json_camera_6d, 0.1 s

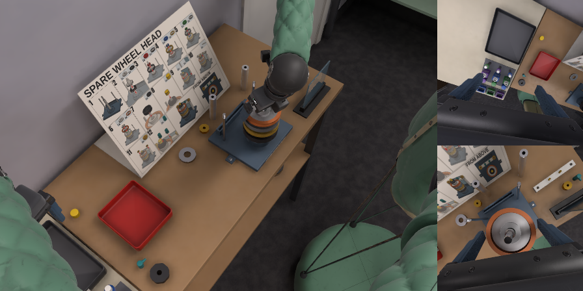R 116 -103 1116, -17 26 95, 85 -45 28, 110. L -324 174 743, 1 54 84, 47 -75 47, 110. Camera 1903, -1 -54 -84
{"right": {"position": [0.116, -0.103, 1.116], "rotation": [-0.502, -0.853, 0.144, 0.847, -0.452, 0.278], "gripper": 0.110}, "left": {"position": [-0.324, 0.174, 0.743], "rotation": [-0.881, -0.393, 0.263, 0.473, -0.748, 0.466], "gripper": 0.110}}

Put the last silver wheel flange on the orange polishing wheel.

{"right": {"position": [0.118, -0.108, 1.096], "rotation": [-0.502, -0.853, 0.143, 0.847, -0.452, 0.279], "gripper": 0.110}, "left": {"position": [-0.324, 0.174, 0.743], "rotation": [-0.881, -0.393, 0.262, 0.472, -0.747, 0.467], "gripper": 0.110}}
